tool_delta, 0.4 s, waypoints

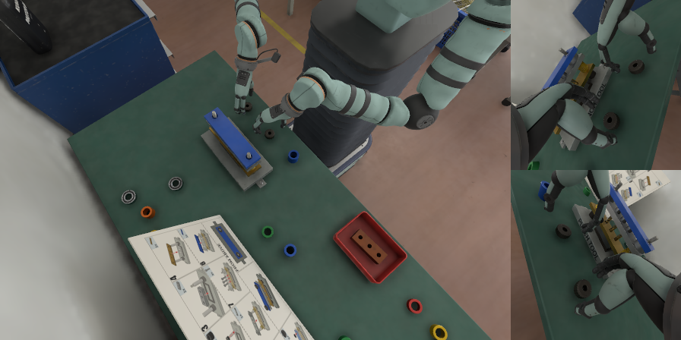R -62 704 508, 1 100 4, -40 4 -91, 59, tips 13 4 105, 20 75 106, 6 75 105. L 15 689 404, -1 100 1, 99 1 16, 59, tips 13 -3 104, 20 -75 105, 5 -75 105. Base. Camera 1560, -4 93 36, 100 5 0

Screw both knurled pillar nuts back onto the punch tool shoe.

R500500501500500500499t500499500i500500500m500500500 L502500516499500501499t500501500i500499500m500499500 B500500500
